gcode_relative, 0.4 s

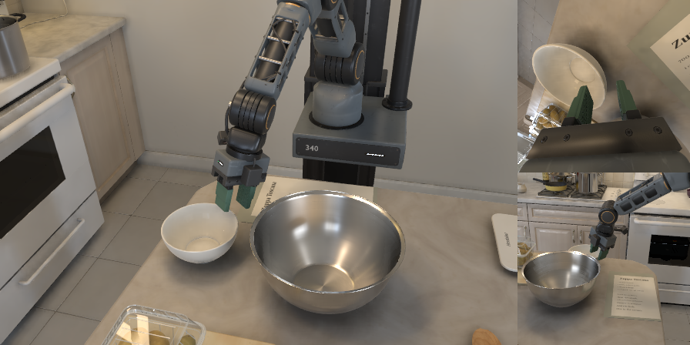R 593 -137 93, 22 -19 -96, -74 61 -29, 40. Camera 1308 131 659, -80 -24 -55, -26 96 -3

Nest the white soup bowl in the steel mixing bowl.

G91 G1 X5.5 Y-4.5 Z-24.7 A0.0 B0.0 C0.0 S0.0
